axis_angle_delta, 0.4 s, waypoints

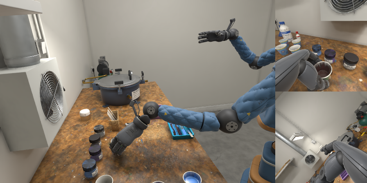R 450 -76 450, -15 99 -2, 99 15 -2, 96, tips 17 -13 122, 29 106 124, 6 107 125, -18 107 121. L 601 608 45, 53 2 -85, 6 -100 1, 38, tips 17 -17 124, 26 -71 125, 6 -71 125, -14 -64 121. Camera 117 1024 529, 60 -72 -35, -78 -62 -7

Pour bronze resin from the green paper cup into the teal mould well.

right position: 0.0 0.0 0.0; rotation: 0.43 -0.87 0.25 0.1
left position: 0.2 0.2 -1.0; rotation: 0.87 0.32 0.36 0.3; gripper: 2.3; thumb: 0.0 -0.3 -0.1; index: 0.0 0.2 0.0; middle: 0.0 0.1 0.0; ring: 0.0 -0.1 0.0
